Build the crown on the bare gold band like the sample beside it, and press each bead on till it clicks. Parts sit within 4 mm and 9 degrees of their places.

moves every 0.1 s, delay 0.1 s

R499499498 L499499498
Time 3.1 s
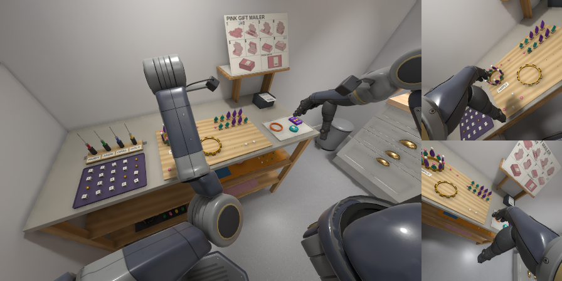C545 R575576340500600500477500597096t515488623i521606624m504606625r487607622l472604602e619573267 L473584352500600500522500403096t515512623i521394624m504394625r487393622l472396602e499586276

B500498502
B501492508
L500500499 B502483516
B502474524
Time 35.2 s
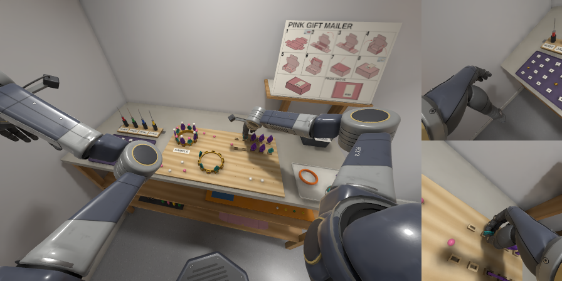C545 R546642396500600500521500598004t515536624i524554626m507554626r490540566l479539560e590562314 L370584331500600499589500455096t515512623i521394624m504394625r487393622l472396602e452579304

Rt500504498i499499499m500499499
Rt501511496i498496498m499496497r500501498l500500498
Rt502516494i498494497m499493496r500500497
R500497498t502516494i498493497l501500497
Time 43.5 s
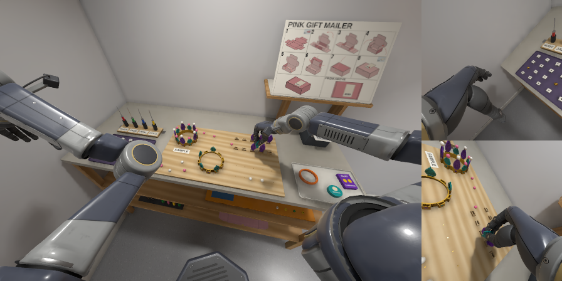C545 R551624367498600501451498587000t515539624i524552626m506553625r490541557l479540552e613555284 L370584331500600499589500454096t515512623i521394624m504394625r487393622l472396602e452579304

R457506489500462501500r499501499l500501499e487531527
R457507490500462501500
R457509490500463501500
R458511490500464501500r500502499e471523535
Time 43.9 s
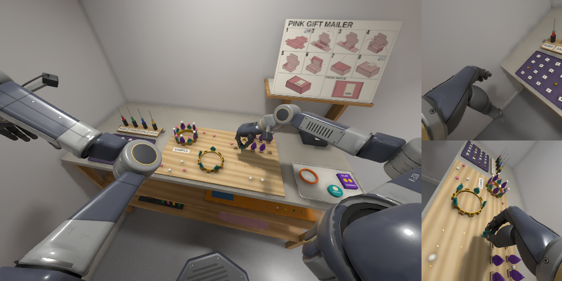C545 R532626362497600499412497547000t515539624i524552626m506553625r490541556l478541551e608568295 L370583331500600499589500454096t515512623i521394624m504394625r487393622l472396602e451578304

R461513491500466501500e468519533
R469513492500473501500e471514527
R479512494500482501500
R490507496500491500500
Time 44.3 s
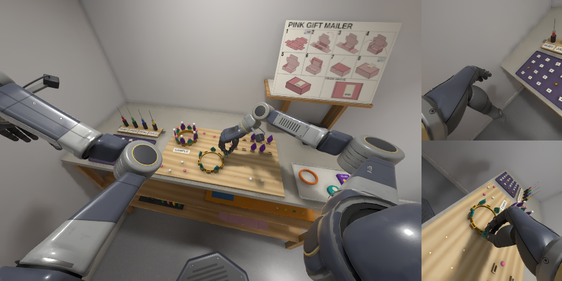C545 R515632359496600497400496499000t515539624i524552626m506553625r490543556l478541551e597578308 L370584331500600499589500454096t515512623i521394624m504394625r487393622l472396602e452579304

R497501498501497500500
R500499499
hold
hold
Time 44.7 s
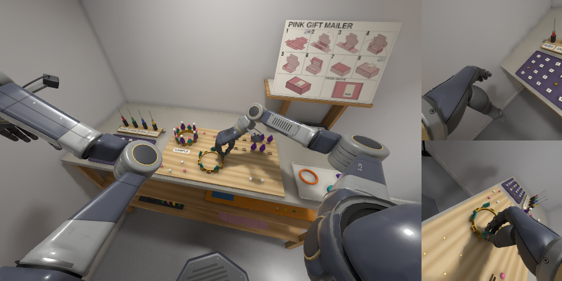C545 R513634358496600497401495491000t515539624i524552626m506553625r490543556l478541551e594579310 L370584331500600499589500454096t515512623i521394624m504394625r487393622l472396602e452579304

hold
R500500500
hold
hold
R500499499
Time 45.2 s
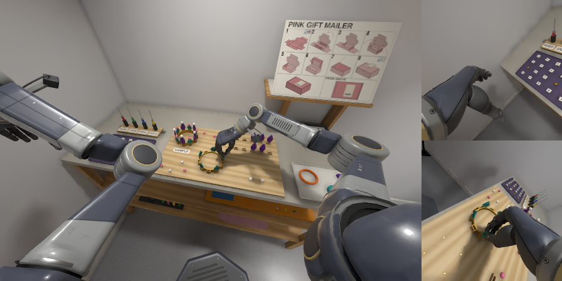C545 R513634358496600497401495491000t515539624i524552626m506553625r490543556l478541551e594579310 L370584331500600499589500454096t515512623i521394624m504394625r487393622l472396602e452579304

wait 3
R499497499500499502500
R499498499
R500502499
R500505498
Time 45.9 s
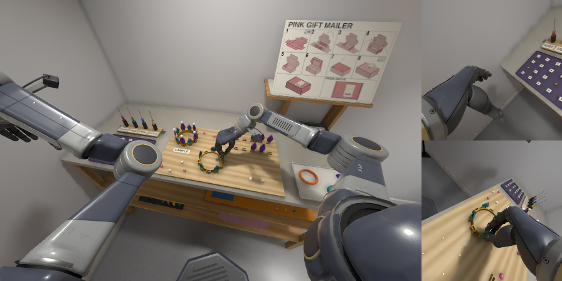C545 R513634359494600497401493490000t515539624i524552626m506553625r490543556l478541551e594580310 L370584331500600499589500454096t515512623i521394624m504394625r487393622l472396602e452579304

R500505498
R500505499
R500505499
R499504499
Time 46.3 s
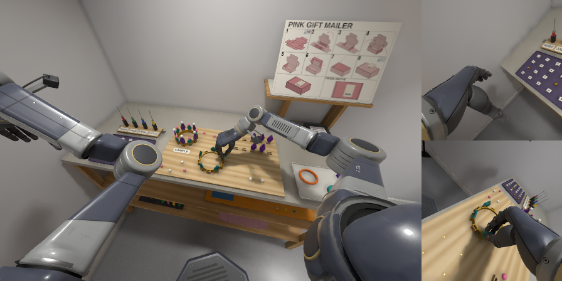C545 R513637358494600497401493490000t515539624i524552626m506553625r490543556l478541551e594581310 L370584331500600499589500454096t515512623i521394624m504394625r487393622l472396602e452579304

hold
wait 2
R500500499t501508497i499495498m500496498
R500501499t500501500i500499500m500499500
Rt500499500i500502500m500502500
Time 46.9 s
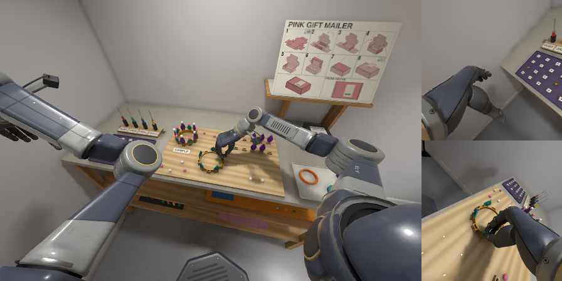C545 R513638359494600497401494490000t515538624i524552626m506553625r490543556l478541551e593582310 L370584331500600499589500454096t515512623i521394624m504394625r487393622l472396602e452579304

R500499499t500498500i500503500m500503500
R500493499t500497500i500504500m500504500
R500487498t500492500i500510500m500508500r500499502l500499501
R499485498t500491500i499511500m500510500r500496503l501497503e501489502
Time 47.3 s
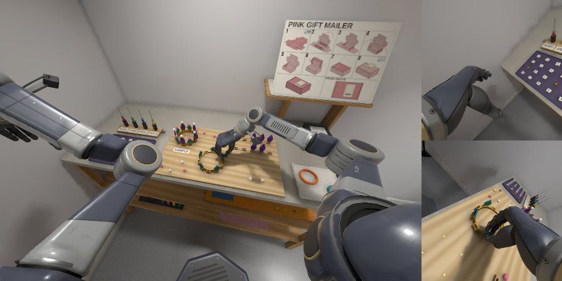C545 R513637359494600497401494490005t515536625i524555626m506556626r490543556l478541551e593582310 L370584331500600499589500454096t515512623i521394624m504394625r487393622l472396602e452579304

R500484499500501500500t500494500r500499505l501498505
R505486501500507500500r500499504
R511488503500514500500r500502505l500500503
R517491506501523499500r500499505
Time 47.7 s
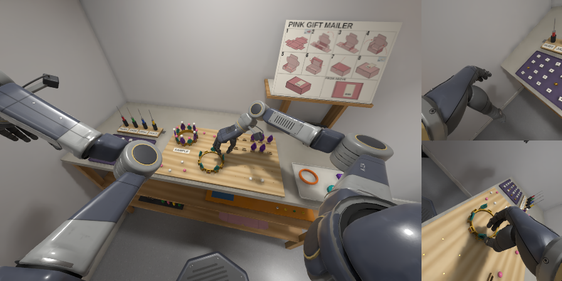C545 R514631359494600497400494495023t515528625i523566626m506565626r490541560l479539555e595578309 L370584331500600499589500455096t515512623i521394624m504394625r487393622l472396602e452579304

R522492508501530499500l500500502e522486479
R526493510500534499500r500499503e522478478
R527495510500536499500l501500502e518472481
R527496510500537499500
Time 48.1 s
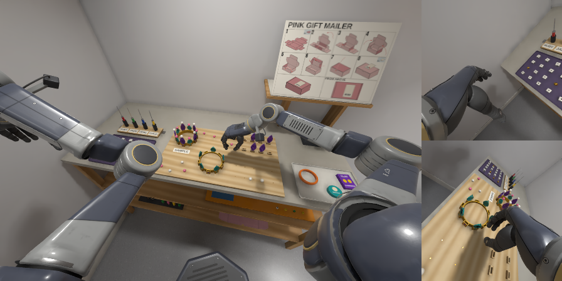C545 R523628363495600500407495536023t515528625i523566626m506566626r490540565l478539558e604572300 L370584331500600499589500454096t515512623i521394624m504394625r487393622l472396602e452579304

R526496511500537499500
R526496511499537499500l500500501
R526497510499537499500
R526498510499537499500e496483502
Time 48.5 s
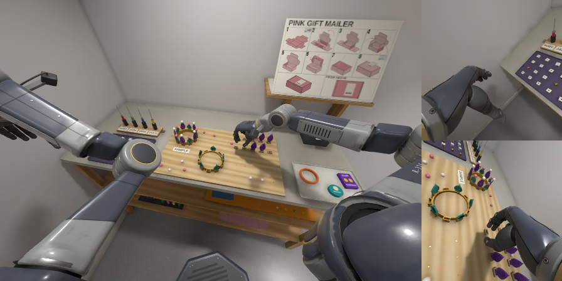C545 R535625368497600502440497580023t515528625i523566626m506566626r490540566l479539559e608555294 L370582331500600499589500455096t515512623i521394624m504394625r487393622l472396602e451578304

R526499511499537499500e498500505
R526501511499537500500e496504508
R525502511499534500500e493504511
R519504508499527499500e493504511
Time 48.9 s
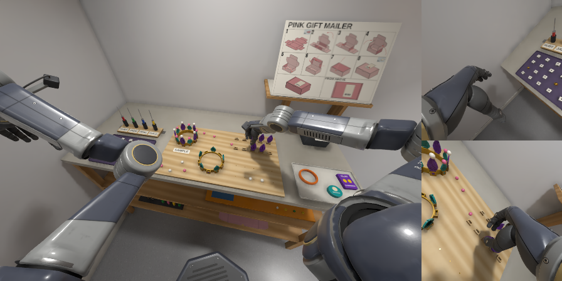C545 R547626373499600501490499600023t515528625i523566626m506566626r490540566l479539560e607552295 L370584331500600499589500454096t515512623i521394624m504394625r487393622l472396602e452579304

R512507505500519499500e493505511
R506515501500510500500e495510509
R502520499e498512506
R500514499
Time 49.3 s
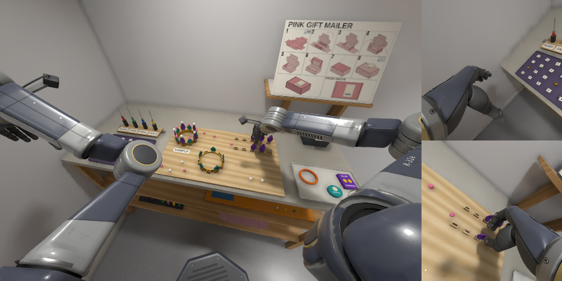C545 R553630376500600500520500598023t515528625i523566626m506566626r490540566l479539560e605555299 L370584331500600499589500455096t515512623i521394624m504394625r487393622l472396602e452579304

hold
hold
R499499498
R499500498t500505500i500494500m500495500
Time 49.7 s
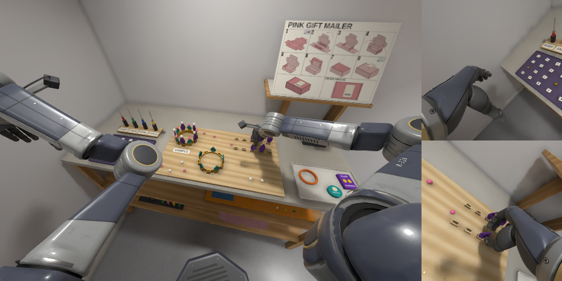C545 R553634376500600500520500598023t515528625i523566626m506566626r490540566l479539560e605557300 L370584331500600499589500454096t515512623i521394624m504394625r487393622l472396602e452579304

R500505498t500506500i500493500m500494500
R500510498t500506500i500493500m500494500
R500510499t500505500i500493500m500494500
R499508499t500505500i500493500m500494500
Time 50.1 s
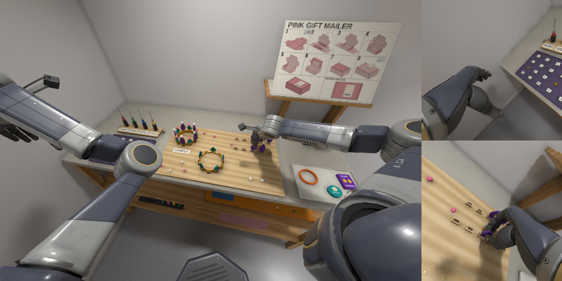C545 R553637376500600500520500598011t515533625i523559626m506560626r490540566l479539560e605559300 L370584331500600499589500454096t515512623i521394624m504394625r487393622l472396602e452579304

R499505499t500505499i500493499m500494499
R500501499500500499500t500505499i500494499m500494499
Rt500501499i500497499m500499499
Rt500507497i499496498m500497498r500500499l500500499
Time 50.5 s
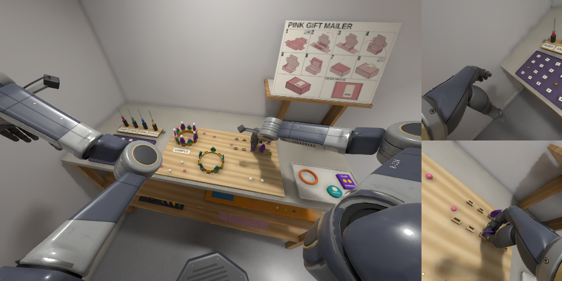C545 R553639376500600500520500598001t515537625i524553626m506554626r490540566l479539560e605561300 L370584331500600499589500454096t515512623i521394624m504394625r487393622l472396602e452579304

Rt501514495i498493497m499495497r500500497l501500497
Rt502518494i498492497m499493497
Rr500500497
R499497499m500493496r500500497l501500497
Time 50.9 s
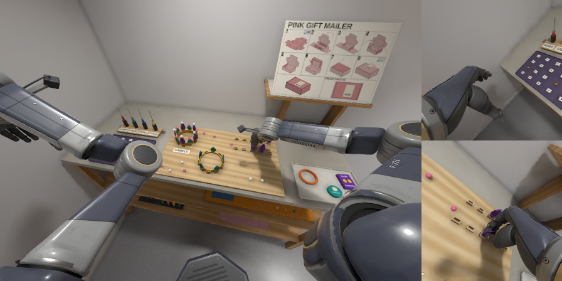C545 R553639376500600500520500598000t515539624i524552626m506554625r490540564l479539557e604561300 L370584331500600499589500454096t515512623i521394624m504394625r487393622l472396602e452579304

R499488499i498491496m500492496r500500497
R498479498500499500500r500500497e499487499
R491479496500494500500r500500497l500500498e500487498
R481484493500486500500e499490499
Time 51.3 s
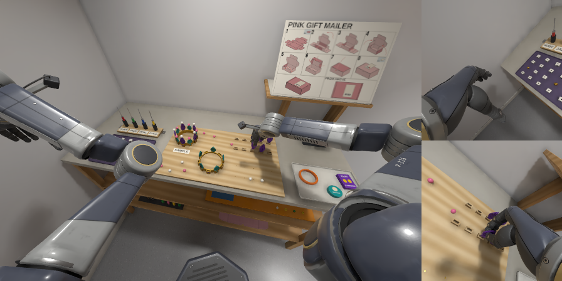C545 R553633375500600500519500598000t515539624i524552625m507553625r491540560l480539554e605558300 L370584331500600499589500455096t515512623i521394624m504394625r487393622l472396602e452579304

R468486489501477501500i497492497r500501497l500501498e499492499
R458486487501469501500e496493502
R452488485501465501500e495495505
R450489484500464501500r499501499l500501499
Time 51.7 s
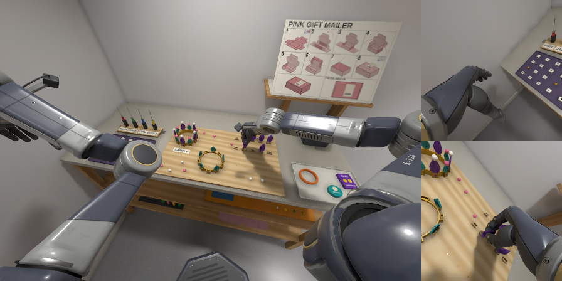C545 R538627371499600501480499598000t515539624i524552626m507553625r491541558l479540552e604553299 L370583331500600499589500454096t515512623i521394624m504394625r487393622l472396602e452579304

R450491485500463501500
R451493485501463501500
R451494484500463501500r500501499l500501499
R450496485500463501500e482524522
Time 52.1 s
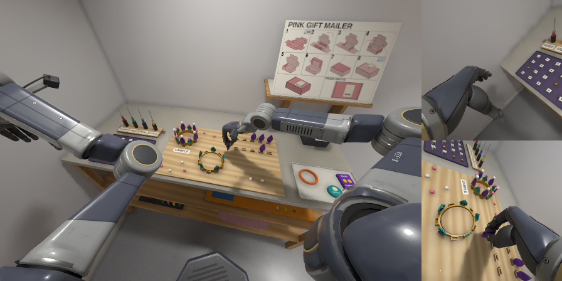C545 R516624365498600500432498573000t515539624i524552626m507553625r490541557l479541551e601555304 L370584331500600499589500454096t515512623i521394624m504394625r487393622l472396602e452579304

R450499485500463501500e474528526
R451501484500463501500e468531527
R453506485500464501500e463529526
R457512486500468501500e459526524
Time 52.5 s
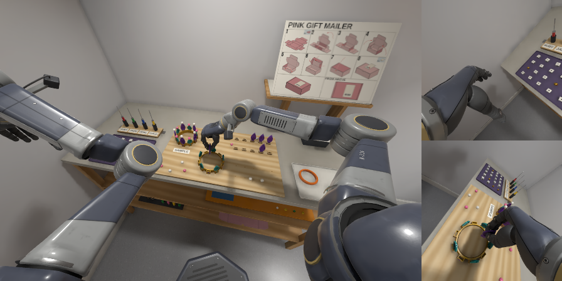C545 R494624359497600498403497526000t515539624i524552626m507553625r490542556l478542551e590566315 L370584331500600499589500454096t515512623i521394624m504394625r487393622l472396602e452579304

R469517490500477501500e466522517
R482519493500486501500e478517509
R493513496e490511503
hold
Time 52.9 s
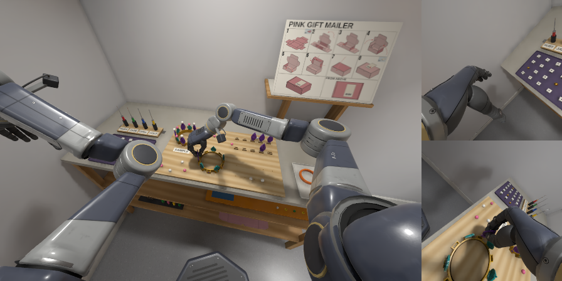C545 R482631355496600496400496496000t515539624i524552626m507553625r490542556l478542551e577575322 L370584331500600499589500454096t515512623i521394624m504394625r487393622l472396602e452579304

R501500499500500500500
hold
R500499500
R500499500501500500500
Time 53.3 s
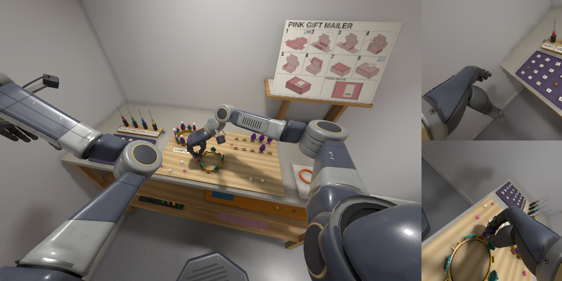C545 R482632355496600496400496495000t515539624i524552626m507553625r490542556l478542551e576576322 L370584331500600499589500454096t515512623i521394624m504394625r487393622l472396602e452579304

R502501498502501500500
R503503497503502500500
R503504498
R501504498501501500500
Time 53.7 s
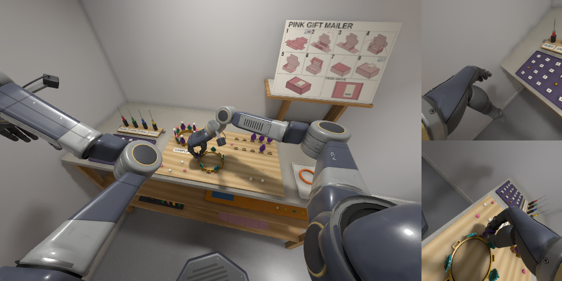C545 R483633355496600499400496497000t515539624i524552626m507553625r490542556l478542551e578576321 L370584331500600499589500454096t515512623i521394624m504394625r487393622l472396602e452579304

R500505499t503516494r500501500
R500505499
R500505499
R500505499
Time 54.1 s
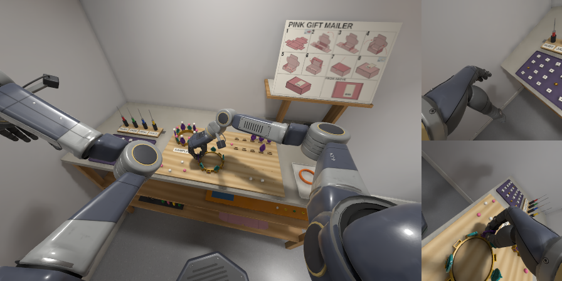C545 R483635355496600499400496497000t516539624i524552626m507553625r490543556l478542551e578578321 L370584331500600499589500454096t515512623i521394624m504394625r487393622l472396602e452579304

R500504499
hold
hold
hold
R500500499t501508497i499495498m499496498
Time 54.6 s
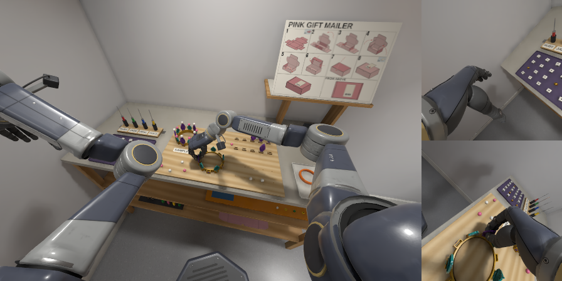C545 R483637355496600499400496497000t516539624i524552626m507553625r490543556l478542550e578579321 L370584331500600499589500454096t515512623i521394624m504394625r487393622l472396602e452579304

R500501499t499500500i500499500m500499500
Rt500498500i500502500m500502500
Rt500498500i500503500m500503500
R500494498t500497500i500504500m500504500
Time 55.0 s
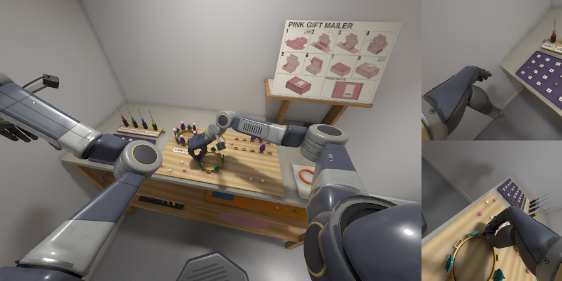C545 R483637355496600499400496497003t515536624i524553626m507555625r490543556l478542550e578579321 L370584331500600499589500454096t515512623i521394624m504394625r487393622l472396602e452579304

R500486498t500493500i500510500m500508500r500499502l500499501
R501476499t500492500i500511500m500509500r500498504l500499503e501485502
R502471499500501500500t500494500r500499503l501498506
R512477501500508499500r500499506l500499504
